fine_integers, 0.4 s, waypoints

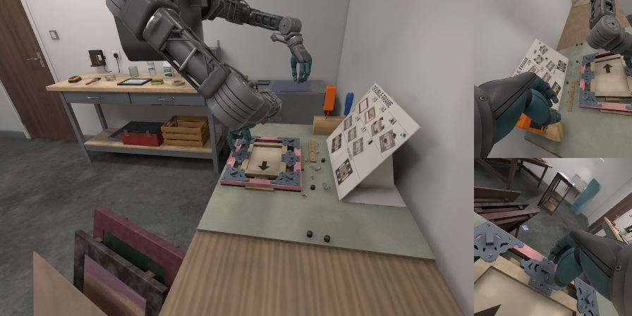R 210 -1 908, -4 2 -100, -100 1 4, 30, tips 15 22 125, 24 67 126, 7 67 125, -10 40 64. L 428 262 1118, -1 2 -100, -59 81 2, 21, tips 15 -29 124, 23 -65 125, 6 -64 125, -10 -40 66. Base. Camera 399 -859 1392, -19 83 -52, 98 20 -5
21043,-77,90797,21956,-22225,-675,3045,1498,2160,12459,2385,6697,12563,690,6713,12538,-988,4002,6360,42783,26156,111760,9675,-29869,-263,2059,1484,-2899,12443,2338,-6478,12533,594,-6437,12539,-1010,-4015,6619,0,0,0

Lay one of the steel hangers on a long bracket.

23701,-6199,97950,17739,-25766,-605,2524,1498,2642,12456,2361,6673,12563,590,6716,12539,-988,4020,6604,46765,13907,104664,9802,-29810,-475,2088,1486,-2878,12446,2386,-6493,12543,593,-6455,12546,-1009,-3988,6639,-3,-19,-2
